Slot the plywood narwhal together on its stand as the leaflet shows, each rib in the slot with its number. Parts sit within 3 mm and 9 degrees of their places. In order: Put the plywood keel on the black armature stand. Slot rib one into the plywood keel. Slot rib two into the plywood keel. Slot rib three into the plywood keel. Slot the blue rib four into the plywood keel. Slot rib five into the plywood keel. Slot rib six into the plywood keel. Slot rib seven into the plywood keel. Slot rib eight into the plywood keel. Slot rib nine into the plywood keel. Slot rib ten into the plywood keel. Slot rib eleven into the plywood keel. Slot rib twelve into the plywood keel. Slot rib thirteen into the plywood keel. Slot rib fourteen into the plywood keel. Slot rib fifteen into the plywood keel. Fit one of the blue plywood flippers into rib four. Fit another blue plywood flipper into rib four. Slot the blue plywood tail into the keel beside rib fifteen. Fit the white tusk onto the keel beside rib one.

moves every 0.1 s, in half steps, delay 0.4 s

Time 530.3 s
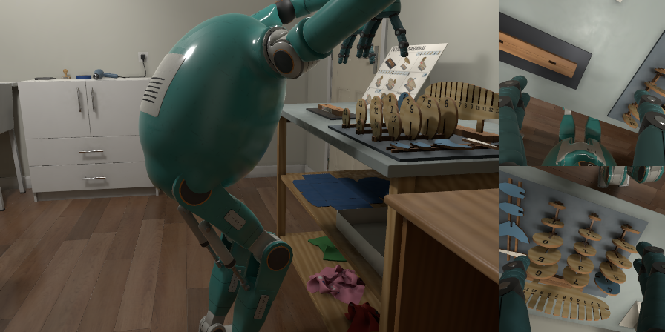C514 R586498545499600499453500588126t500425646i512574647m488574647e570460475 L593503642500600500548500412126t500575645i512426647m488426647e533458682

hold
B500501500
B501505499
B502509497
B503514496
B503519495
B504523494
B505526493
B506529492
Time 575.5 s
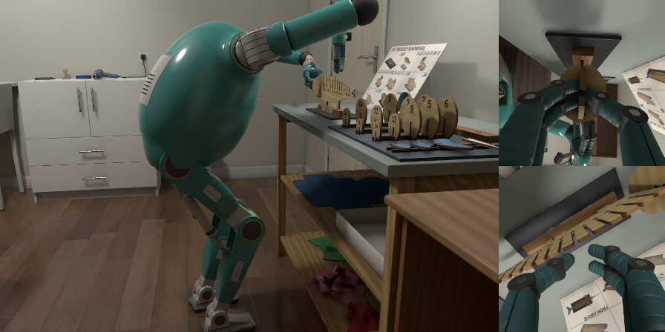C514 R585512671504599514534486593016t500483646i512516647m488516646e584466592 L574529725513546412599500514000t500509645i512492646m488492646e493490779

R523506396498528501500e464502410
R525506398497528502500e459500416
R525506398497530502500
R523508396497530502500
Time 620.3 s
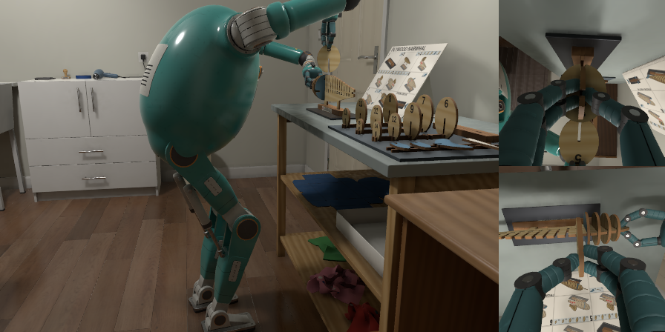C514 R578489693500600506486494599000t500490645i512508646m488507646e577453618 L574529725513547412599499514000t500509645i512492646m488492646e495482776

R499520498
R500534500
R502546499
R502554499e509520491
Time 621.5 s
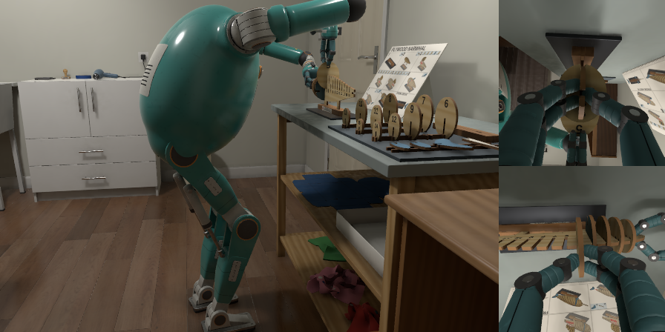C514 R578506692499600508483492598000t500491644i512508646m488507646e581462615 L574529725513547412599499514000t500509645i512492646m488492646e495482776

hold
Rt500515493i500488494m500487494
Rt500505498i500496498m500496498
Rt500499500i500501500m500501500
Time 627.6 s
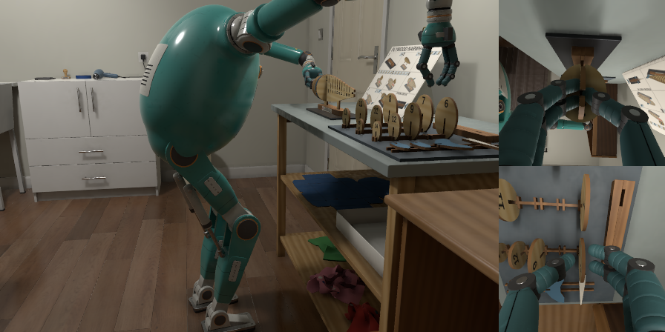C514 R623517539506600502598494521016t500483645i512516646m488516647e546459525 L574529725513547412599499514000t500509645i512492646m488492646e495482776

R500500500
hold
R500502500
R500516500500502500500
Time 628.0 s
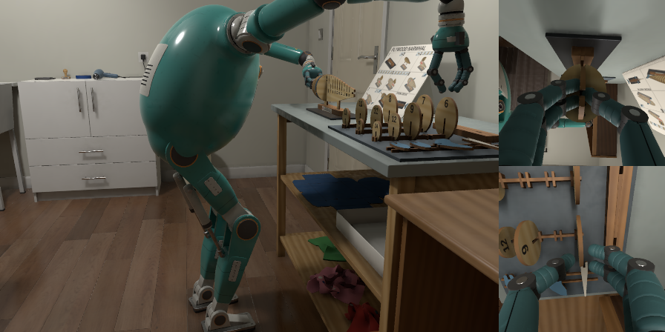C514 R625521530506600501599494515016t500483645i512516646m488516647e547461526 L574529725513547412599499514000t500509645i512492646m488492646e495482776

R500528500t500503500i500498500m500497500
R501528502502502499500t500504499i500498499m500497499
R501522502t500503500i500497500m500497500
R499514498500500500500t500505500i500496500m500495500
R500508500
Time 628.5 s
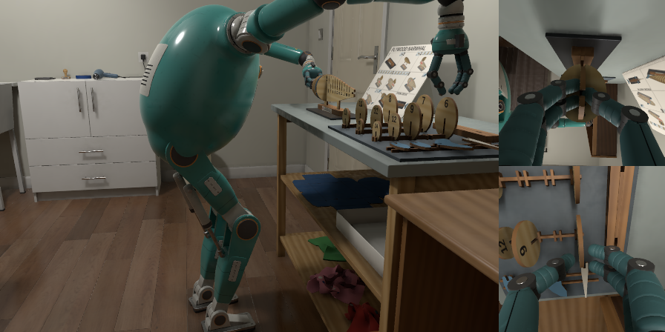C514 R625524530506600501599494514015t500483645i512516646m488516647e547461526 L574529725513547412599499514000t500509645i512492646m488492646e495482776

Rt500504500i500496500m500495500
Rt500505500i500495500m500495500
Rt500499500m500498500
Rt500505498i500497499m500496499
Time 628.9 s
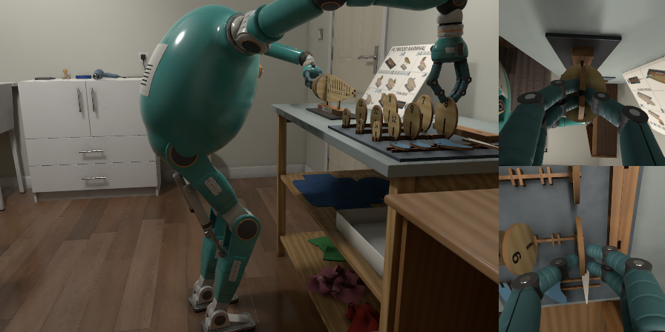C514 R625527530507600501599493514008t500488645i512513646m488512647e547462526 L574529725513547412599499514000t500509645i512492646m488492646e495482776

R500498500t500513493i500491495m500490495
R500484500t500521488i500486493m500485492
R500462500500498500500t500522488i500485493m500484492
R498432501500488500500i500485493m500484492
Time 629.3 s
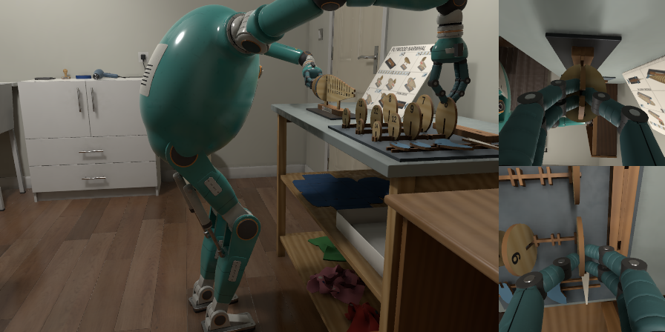C514 R626527530507600501599493514004t500489646i512510647m488509647e547462526 L574529725513547412599499514000t500509645i512492646m488492646e495482776

R498408504500480500500t500520489
R498396507500476500500
R495396511500474500500
R490404530500470500500
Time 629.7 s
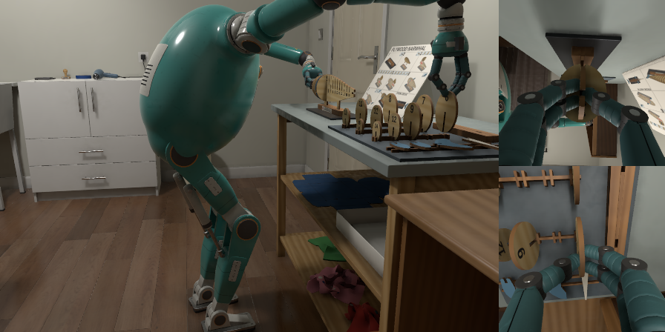C514 R625519530506600501598493518000t500491644i512509646m488508646e547461526 L574529725513547412599499514000t500509645i512492646m488492646e495482776

R484420553500468500500
R476450579500470500500
R471480596500472500500e493488500
R468494602500474500500
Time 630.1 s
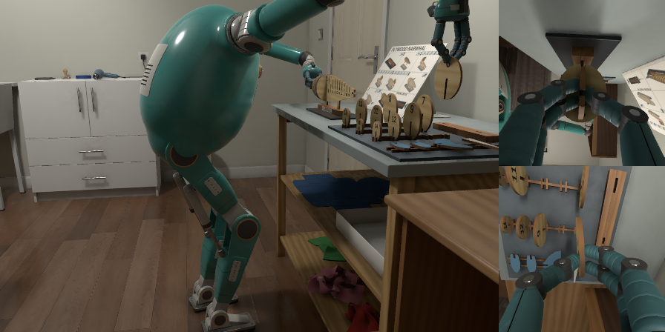C514 R625499532507600503594493534000t500491644i512509646m488508646e548459527 L574529725513547412599499514000t500509645i512492646m488492646e495482776

R469496604500474500500
R469498604500474500500
R468498605501474502500
R469498604503474500500
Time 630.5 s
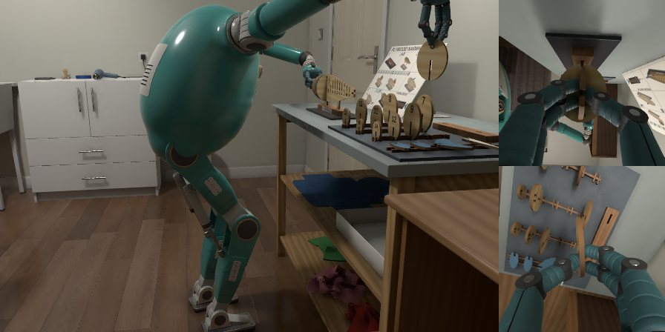C514 R619490550506600504584493554000t500491644i512509646m488508646e548457528 L574529725513547412599499514000t500509645i512492646m488492646e495482776

R469498604503474500500
R468496602500476500500
R468498602500474500500e538498535
R468498602500474500500e539496541
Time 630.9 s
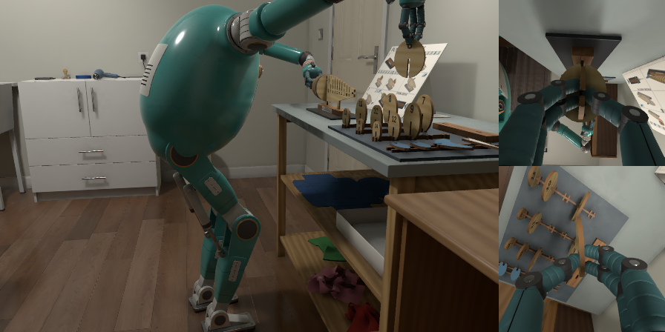C514 R612490576505600505570493571000t500491644i512509646m488508646e552457531 L574529725513547412599499514000t500509645i512492646m488492646e495482776

R469496604503474500500e544500547
R469496604503474500500e547502555
R468498602500474500500e546500560
R467498604500474500500e545496569
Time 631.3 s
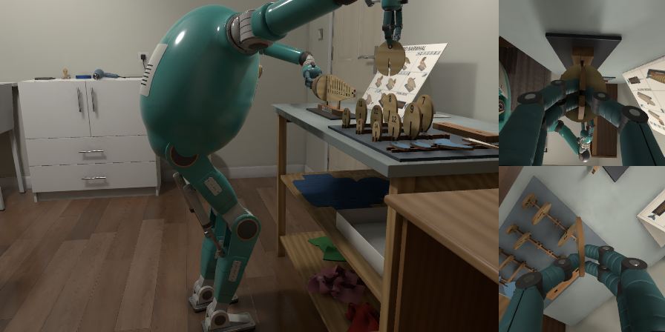C514 R606489595505600505557493582000t500491644i512509646m488508646e559457536 L574529725513547412599499514000t500509645i512492646m488492646e495482776

R468496605500474500500
R469498604501474502500
R468498602503474500500
R468498602502474499500
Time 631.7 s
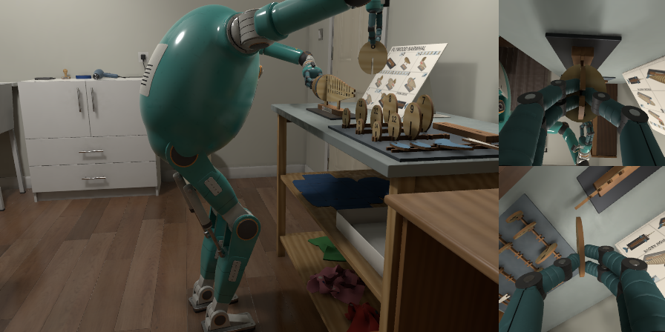C514 R599488618504600506540493591000t500491644i512509646m488508646e569457548 L574529725513547412599499514000t500509645i512492646m488492646e495482776

R469496604500474500500e522486591
R469496604500474500500e510472589 Lt500480489i500515493m500515493
R468496602502474499500e505474588
R468498602502476499500e503486592
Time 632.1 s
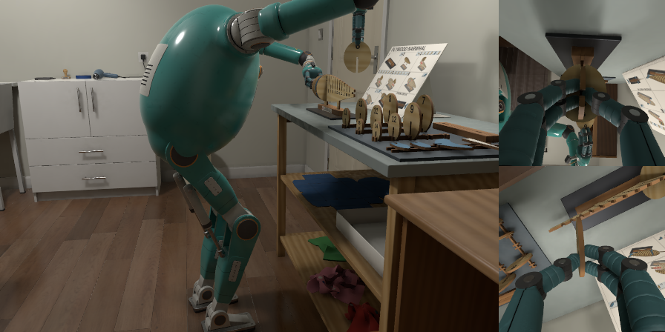C514 R591488643502600507519492598000t500491644i512509646m488508646e579457570 L574529725513547412599499514000t500509645i512492646m488492646e495482776

R470498601502476499500
R471502596502478499500
R474504583500482500500
R482506560500490500500
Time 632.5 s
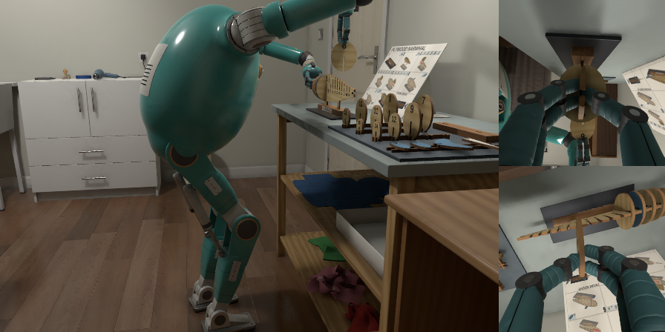C514 R585487663501600507502493600000t500491644i512509646m488508646e581453585 L574529725513547412599499514000t500509645i512492646m488492646e495482776

R489508535
R495506514
R500502503
hold
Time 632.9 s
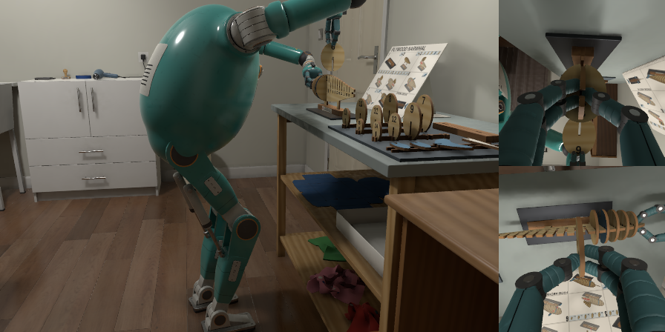C514 R579488683500600507487493599000t500491644i512509646m488508646e580452606 L574529725513547412599499514000t500509645i512492646m488492646e495481776

R500500500
hold
R500504500501496502500
R503506500
R503508500501496502500
R501508502503496500500
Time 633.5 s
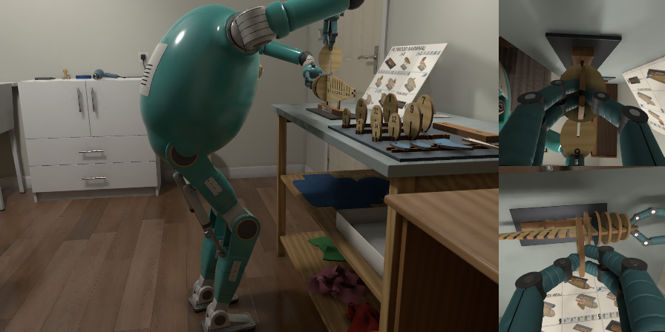C514 R579489686500600508487492599000t500491644i512509646m488508646e579452610 L574529725513547412599499514000t500509645i512492646m488492646e495481776

R501512502503496500500
R500518500
R500534500
R502546499t500519490i500484492m500483492e507518490
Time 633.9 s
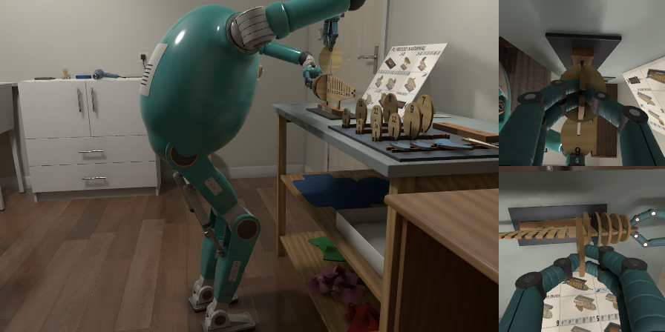C514 R579490686499600509484491598000t500491644i512509646m488508646e580454609 L574529725513547412599499514000t500509645i512492646m488492646e495481776

R502554499e507518492
R502552499
R502544499
R502540499
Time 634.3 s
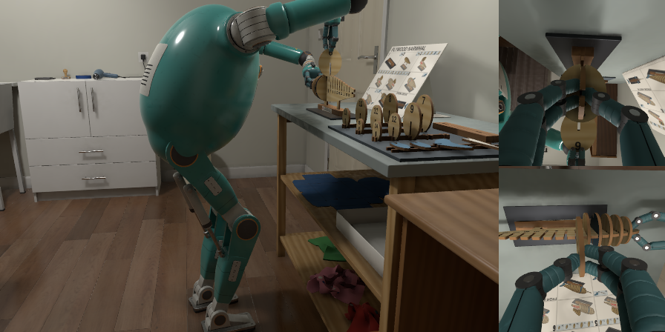C514 R579494686499600510482490598000t500491644i512509646m488508646e581456609 L574529725513547412599499514000t500509645i512492646m488492646e495481776

R499532498
R500526500
R502518499
hold
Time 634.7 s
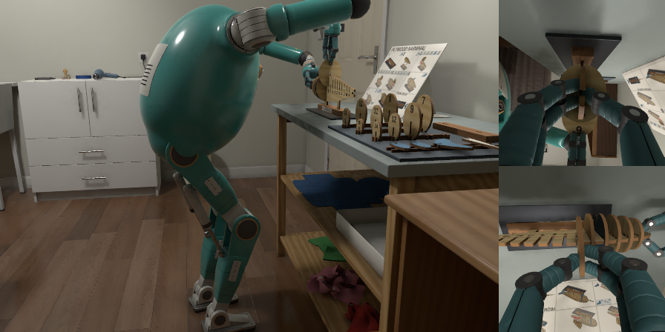C514 R579504686499600510482490598000t500491644i512509646m488508646e582460607 L574529725513547412599499514000t500509645i512492646m488492646e495481776

hold
hold
Rt500510496i500492497m500491496
Rt500499500i500499500m500499500
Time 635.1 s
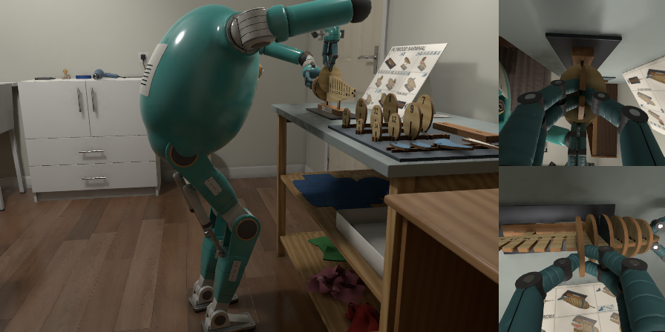C514 R579509686499600510482490598000t500491644i512509646m488508646e583463607 L574529725513547412599499514000t500509645i512492646m488492646e495482776

Rt500499500i500501500m500501500
Rt500498500i500502500m500502500
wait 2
R500488500503502500500t500496500i500504500m500505500
R500464503508504501500t500495500i500505500
R497460510511504502500i500504500
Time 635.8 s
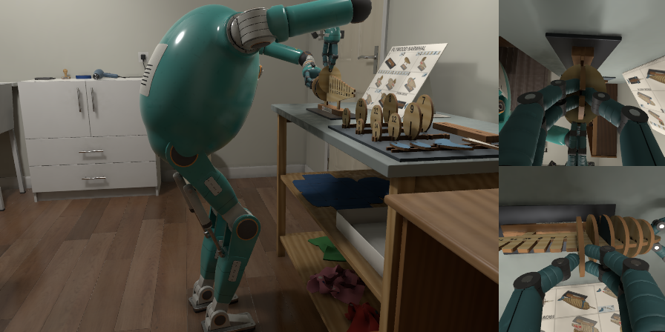C514 R579509686499600510482490598005t500489645i512511646m488510647e583463607 L574529725513547412599499514000t500509645i512492646m488492646e495482776

R494478519508502501500
R494498522504502499500
R498506514m500501500
R500512503
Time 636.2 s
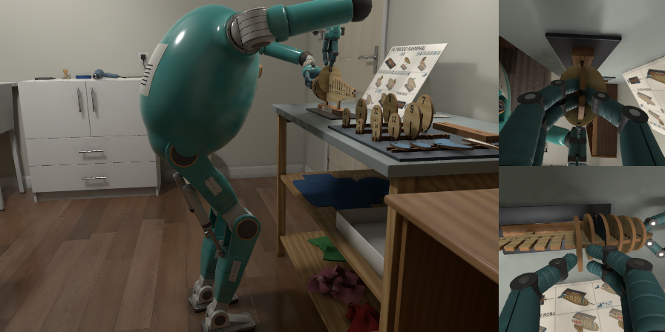C514 R579504687498599514485485598013t500484645i512515646m488515647e583462605 L574529725513547412599499514000t500509645i512492646m488492646e495481776

R502518499
R502526499
R502534499t500498501
R500538500t500497502
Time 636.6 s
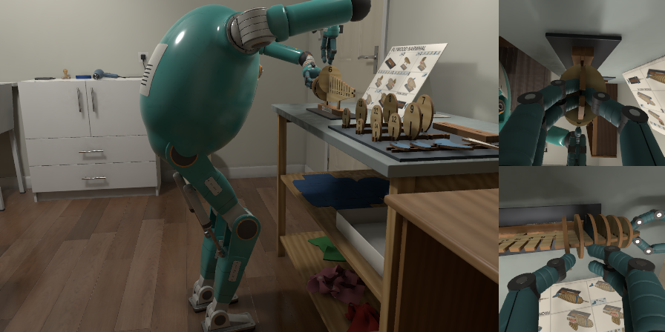C514 R578504690499599516485484598015t500484645i512516646m488516647e582462607 L574529725513547412599499514000t500509645i512492646m488492646e495481776

R500538500t500496502
R500534497
R502526496t500496502
R502518496e501500492
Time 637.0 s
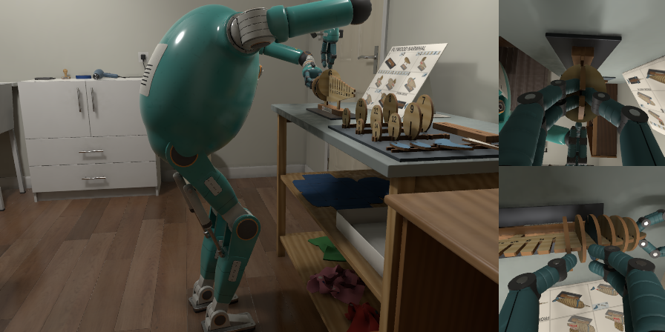C514 R578509690499599516485484598013t500485644i512516646m488516647e583464607 L574529725513547412599499514000t500509645i512492646m488492646e495481776

Rt500494502e501500494
Rt500492503
hold
Rt500491503
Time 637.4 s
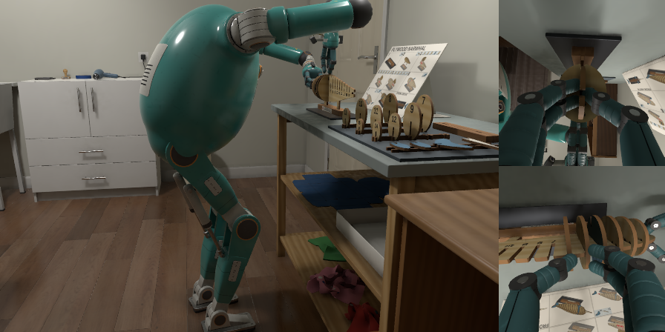C514 R578514689499599517485483597012t500487644i512516646m488516647e584467606 L574529725513547412599499514000t500509645i512492646m488492646e495482776

R502506496498504501500t500490504
R504490492500510503500t500489504
R510480470500520503500t500489504
R520482436500528500500t500498500
R528492410498532501500t500504498
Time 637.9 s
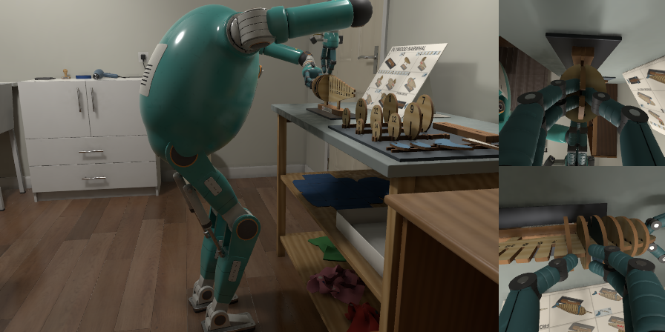C514 R578514689499599517486483598012t500486644i512516646m488516647e584466606 L574529725513547412599499514000t500509645i512492646m488492646e495482776

R533502402497534502500t500506498
R533506399497534502500e494494403
R533506399498534501500e487492401
R533506399498534501500e482498404
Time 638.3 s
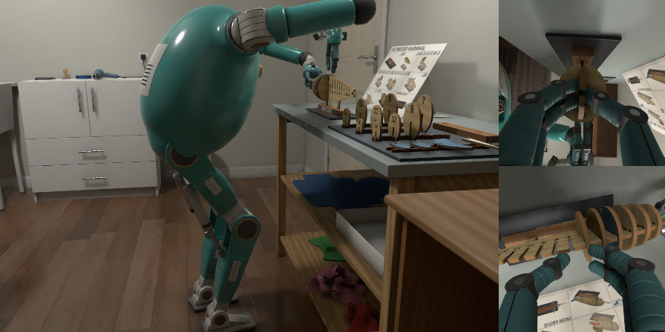C514 R582511677501599516505484599021t500478647i512516646m488516647e584465594 L574529725513547412599499514000t500509645i512492646m488492646e495482776

R533508399497532502500e478502412
R535506398497532502500e471496412
R533506399497534502500e465494414
R533508399498534501500e461496419
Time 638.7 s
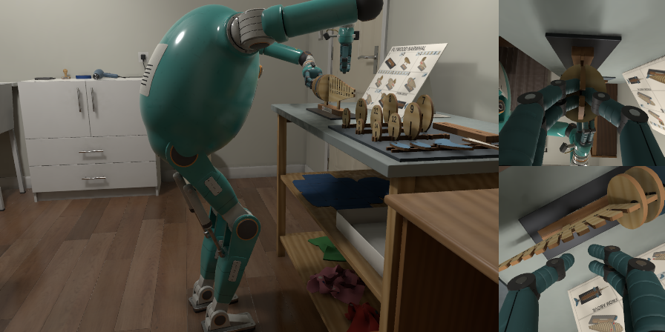C514 R589512655504599514530485594017t500482646i512516646m488516647e582464573 L574529725513547412599499514000t500509645i512492646m488492646e495482776

R533508399498532501500e457496425
R533506399497534502500e456494433
R533506399497534502500e454494437
R534506401498534501500e452494441
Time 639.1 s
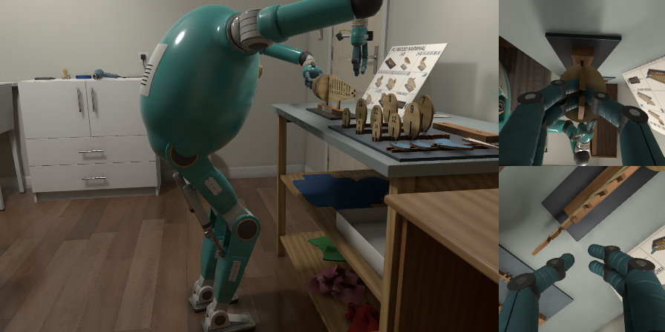C514 R596513636505599512550487585017t500482646i512516646m488516647e577464559 L574529725513547412599499514000t500509645i512492646m488492646e495482776

R534508401498534501500e453492450
R533508399497532502500
R535506398497532502500
R535506398498534501500
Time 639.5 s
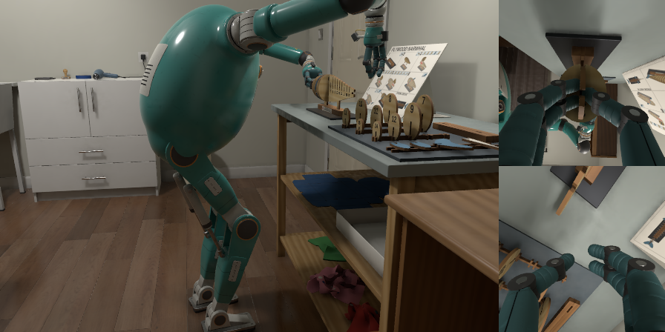C514 R603514614507599509570489570017t500482646i512516646m488516647e567463543 L574529725513547412599499514000t500509645i512492646m488492646e495482776

R533506399498534501500
R533506399498532501500
R534508401496532501500
R532508405496532501500
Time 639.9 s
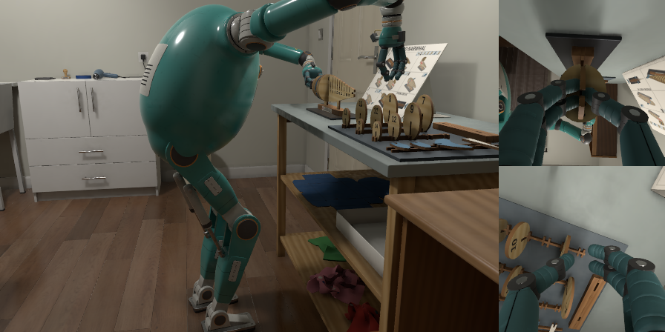C514 R610516592507600506586491550017t500482646i512516646m488516647e557461533 L574529725513547412599499514000t500509645i512492646m488492646e495482776

R528510413498530501500
R522514432498522501500
R513518461
R505516484499504498500
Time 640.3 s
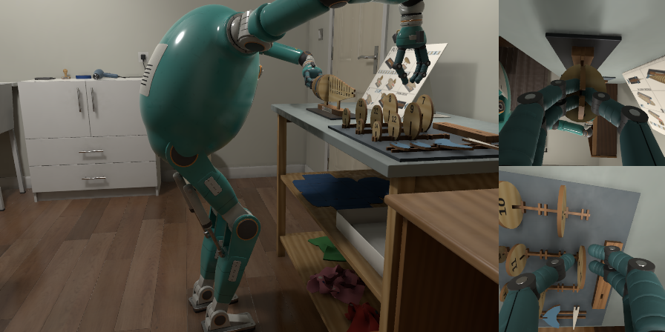C514 R617517570507600503596492528017t500482646i512516646m488516647e550460528 L574529725513547412599499514000t500509645i512492646m488492646e495481776

R501508494
hold
R500500500
hold
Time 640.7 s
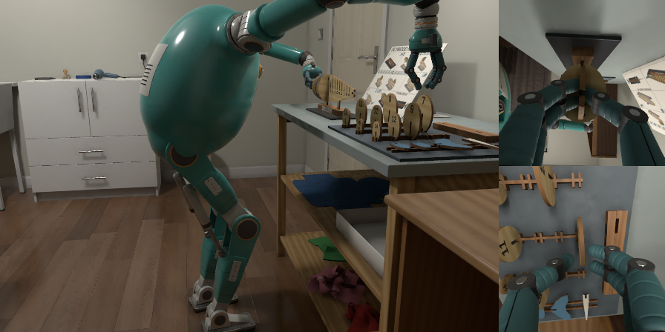C514 R621521557507600501599493515017t500482646i512516646m488516647e548460527 L574529725513547412599499514000t500509645i512492646m488492646e495482776

R501508502
R504522502500498503500
R504530502t500502499m500499500
R503526500t500507498i500497499m500496499
R500518500t500505500i500496500m500495500
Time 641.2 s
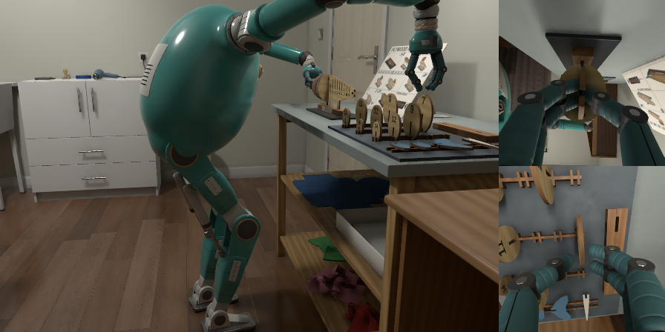C514 R621522557507600501599493514017t500482646i512516646m488516647e548460527 L574529725513547412599499514000t500509645i512492646m488492646e495481776

R500510500t500504500m500495500
R500506500t500503501i500497501m500496501
Rt500504500i500496500m500495500
R500500500t500504500i500496500m500495500
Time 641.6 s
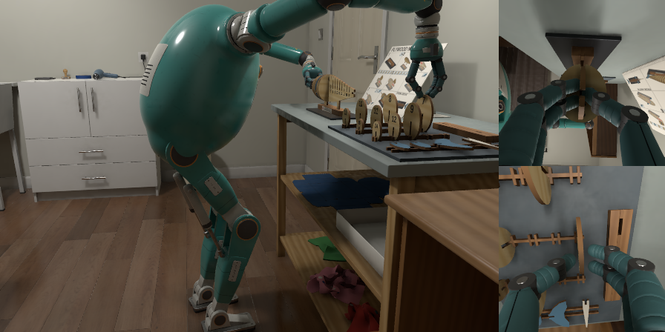C514 R622527557506600501599494515012t500486645i512515646m488514646e550461528 L574529725513547412599500514000t500509645i512492646m488492646e495481776

Rt500499500i500495500m500494500
Rt500505498i500496499m500495498
R500490500t500514493i500491496m500490495
R500474500t500523488i500486493m500486492
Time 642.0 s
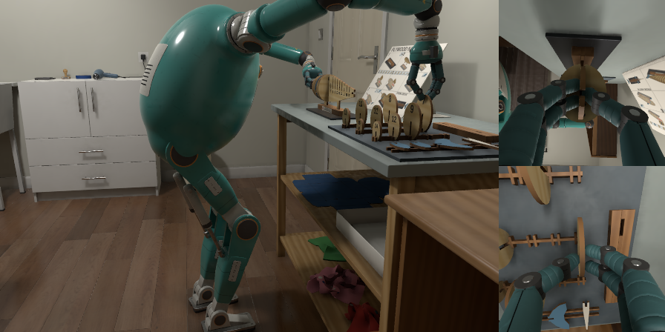C514 R622528557506600501599494515004t500489646i512511647m488509647e550462528 L574529725513547412599499514000t500509645i512492646m488492646e495481776

R498446501500492500500t500523488i500486493m500485492
R498418504500480500500i500485492m500484492
R498398507500472500500i500484492
R496392508500468500500
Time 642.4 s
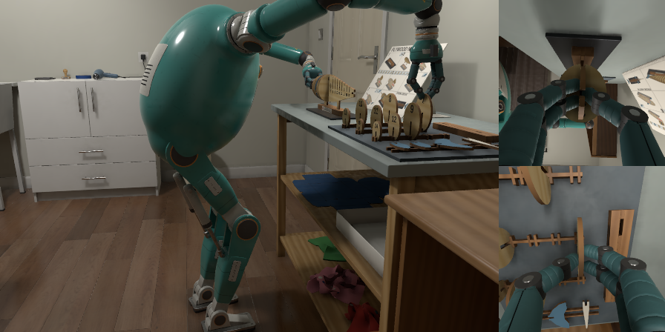C514 R622526557506600501599494515001t500490645i512509647m488507647e550462528 L574529725513547412599500514000t500509645i512492646m488492646e495482776

R491400521500466500500m500483492
R485418543500464500500e517488517
R478442568500464500500e519488519
R469470590498466501500
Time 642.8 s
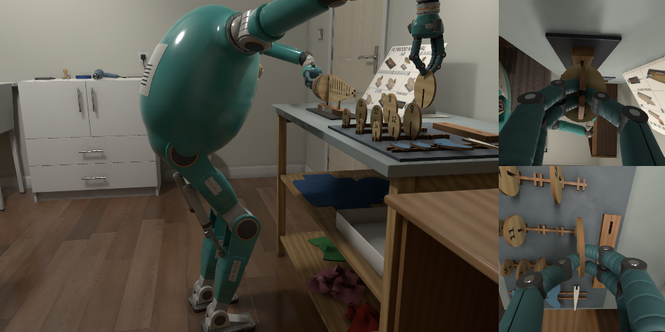C514 R621505559506600502594493534000t500491645i512509646m488508647e550459528 L574529725513547412599499514000t500509645i512492646m488492646e495482776

R464490600498468501500
R465496605500468500500
R465496605500468500500
R463496606500468500500
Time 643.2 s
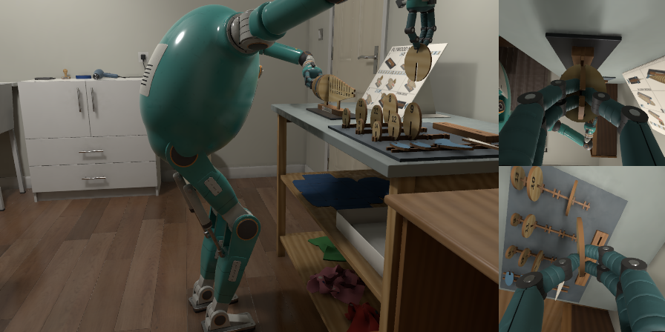C514 R617492572505600504582494557000t500491645i512509646m488508647e554457532 L574529725513547412599499514000t500509645i512492646m488492646e495482776

R464496603501468502500
R464496603503468500500e539496546
R464496603503468500500e539492553
R463496606500468500500e543492565
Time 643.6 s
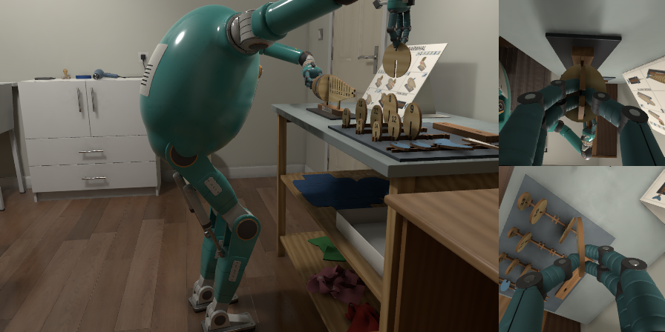C514 R610491592505600504568494573000t500491645i512509646m488508647e559457537 L574529725513547412599499514000t500509645i512492646m488492646e495482776

R465496605500468500500
R464496603500468500500
R464496603500468500500
R464496603501468502500
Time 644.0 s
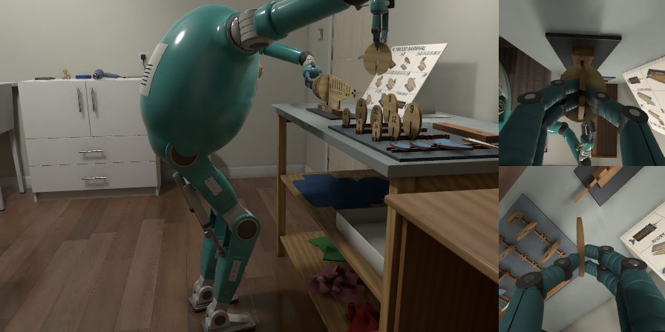C514 R602490615503600506548494587000t500491645i512509646m488508647e568457547 L574529725513547412599499514000t500509645i512492646m488492646e495481776

R465494605503468500500e525494586
R465496602502468499500e519490590
R464496603500468500500e513490592
R464496603500468500500e502476595
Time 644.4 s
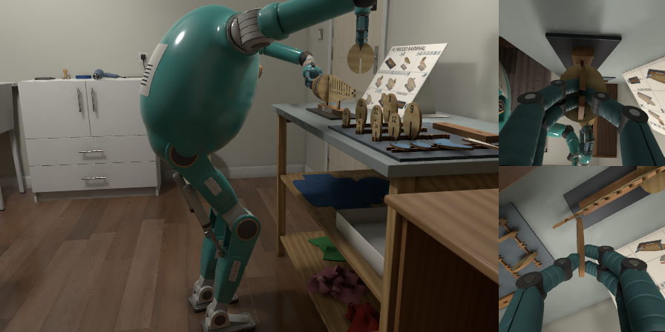C514 R594489638502600505526494597000t500491645i512509646m488508647e577456564 L574529725513547412599499514000t500509645i512492646m488492646e495482776

R466498599502470499500e496476590
R468502592502474499500e494488584
R474508573500482500500
R484508549
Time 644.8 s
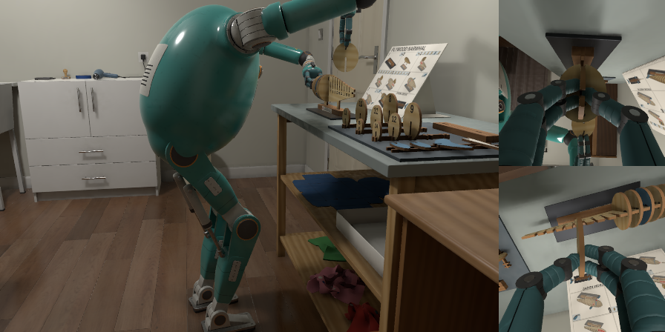C514 R586488663500600506498494600000t500491645i512509646m488508647e581453589 L574529725513547412599499514000t500509645i512492646m488492646e495482776

R492510523
R498504507
R500502500503500500500
R500500500
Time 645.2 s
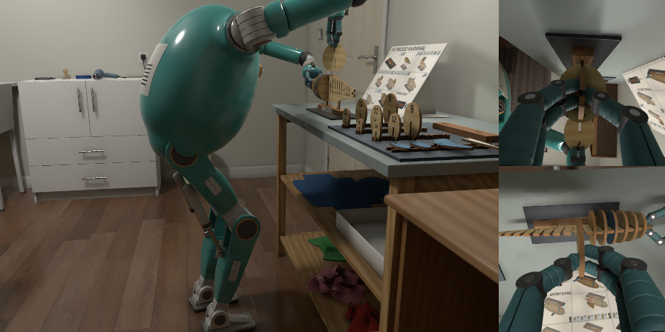C514 R580489678500600505485495599000t500491645i512509646m488508647e580451602 L574529725513547412599499514000t500509645i512492646m488492646e495481776

hold
R500502500500498500500
R500506497502494499500
R500512497504494499500
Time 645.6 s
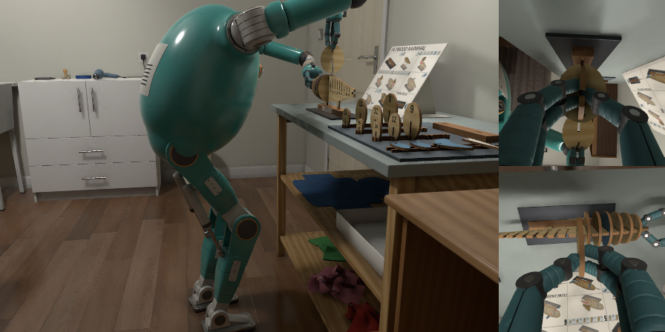C514 R580490680500600507485493599000t500491645i512509646m488508647e580452604 L574529725513547412599499514000t500509645i512492646m488492646e495481776

R500516497
R500526500
R500540500
R502550499
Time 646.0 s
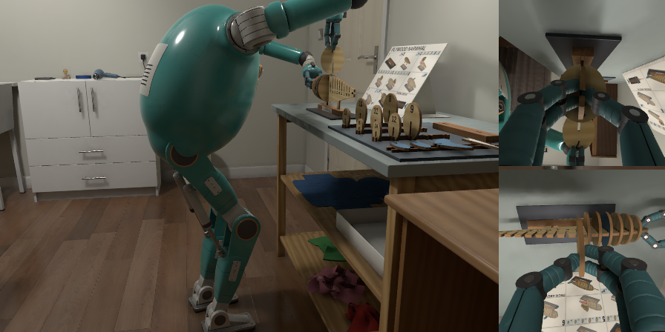C514 R580491680500600508482492598000t500491645i512509646m488508647e580453604 L574529725513547412599499514000t500509645i512492646m488492646e495481776

R502552499
R502548499
R502542499e505516496
R502536499e503510500
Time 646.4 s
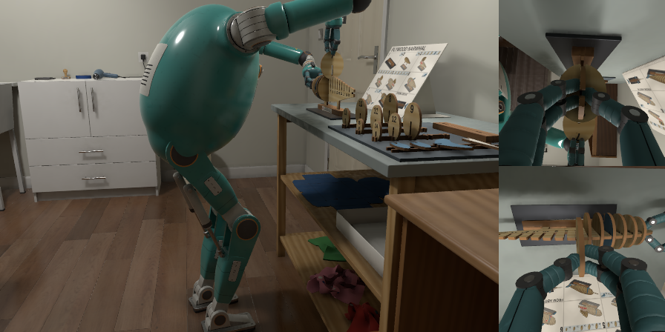C514 R580498680500600509482491598000t500491645i512509646m488508647e582457602 L574529725513547412599499514000t500509645i512492646m488492646e495481776

R499530498
R500522500
R502516499
hold
